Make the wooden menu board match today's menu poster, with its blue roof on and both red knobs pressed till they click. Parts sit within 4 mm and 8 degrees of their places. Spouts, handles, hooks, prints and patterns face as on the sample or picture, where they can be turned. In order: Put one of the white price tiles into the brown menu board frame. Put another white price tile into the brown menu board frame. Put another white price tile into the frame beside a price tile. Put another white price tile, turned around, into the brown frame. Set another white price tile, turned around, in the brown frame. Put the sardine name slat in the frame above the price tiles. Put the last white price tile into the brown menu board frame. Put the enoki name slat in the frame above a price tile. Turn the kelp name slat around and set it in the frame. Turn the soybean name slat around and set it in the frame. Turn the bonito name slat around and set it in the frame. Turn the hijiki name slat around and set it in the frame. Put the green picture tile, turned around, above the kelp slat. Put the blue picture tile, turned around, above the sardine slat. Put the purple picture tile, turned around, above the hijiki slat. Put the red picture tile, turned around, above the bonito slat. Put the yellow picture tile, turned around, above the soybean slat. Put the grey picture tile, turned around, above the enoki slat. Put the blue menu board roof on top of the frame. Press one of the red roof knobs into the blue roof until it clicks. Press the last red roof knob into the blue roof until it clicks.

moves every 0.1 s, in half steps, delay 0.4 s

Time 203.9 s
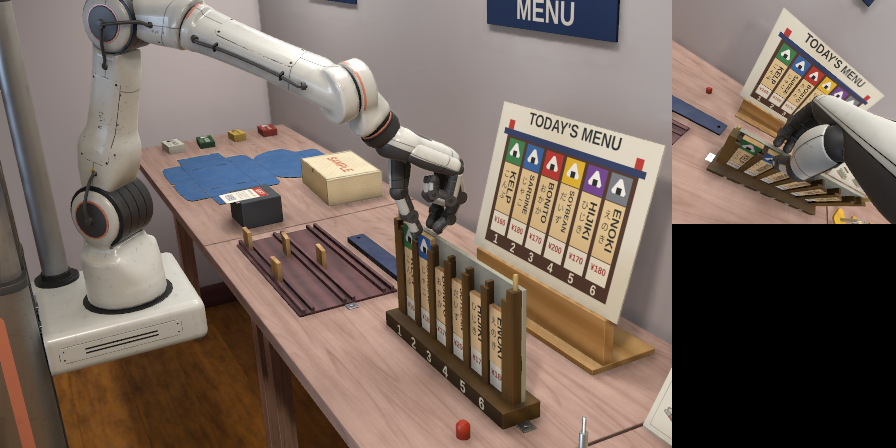C521 R533624571502600503593497536017t521547677i534585678m509585677r485560581l468559574e411532591

R497482501500512500500r500499504l500500503
R495472504500522500500
R488468509500530500500r500501502
R476472519498536499500r500501502l501500501
R463480530497538501500r500501502
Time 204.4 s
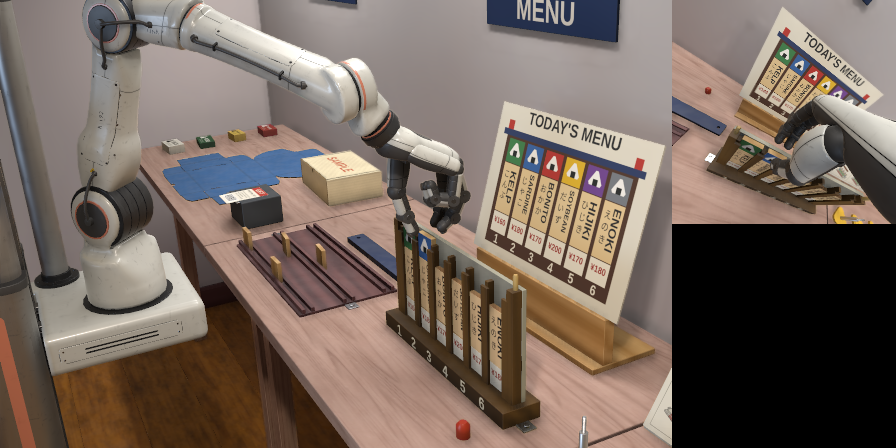C521 R532623571502600503594498534028t521542677i534591678m509591678r486556590l470555583e410532591

R456488537497536501500
R453494540499536502500
R453496540499536502500
R453498538499536502500
R455498539499536502500
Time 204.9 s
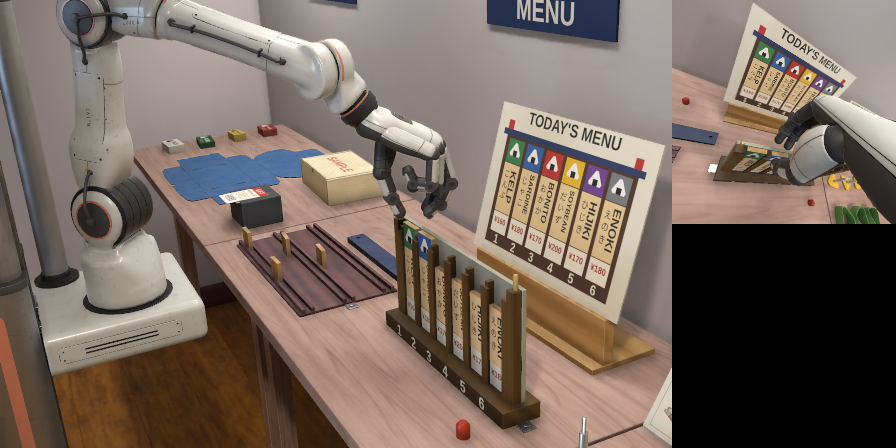C521 R527617575502600502600498503028t521542677i534591678m509591678r486557593l470555585e398529597

R457500540498536503500
R459502541498538503500
R459504541500538504500
R461506540501538503500
R466508541498538503500
